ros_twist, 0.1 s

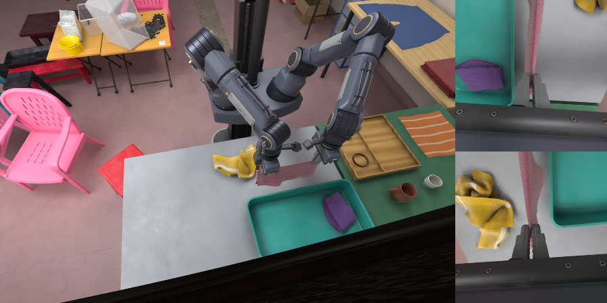R 514 -109 216, 0 0 -100, 100 -1 0, 4. L 517 99 217, 0 0 -100, -100 1 0, 4. Base. Camera 839 -316 951, -50 11 -86, 20 98 1

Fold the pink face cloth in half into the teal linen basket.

right_twist: {linear: {x: 0.000, y: 0.000, z: 0.000}, angular: {x: 0.00, y: 0.00, z: 0.00}}
right_gripper: {position: 0.000}
left_twist: {linear: {x: 0.000, y: 0.000, z: 0.000}, angular: {x: 0.00, y: 0.00, z: 0.00}}
left_gripper: {position: 0.000}
cmd_vel: {linear: {x: 0.000, y: 0.000}, angular: {z: 0.00}}
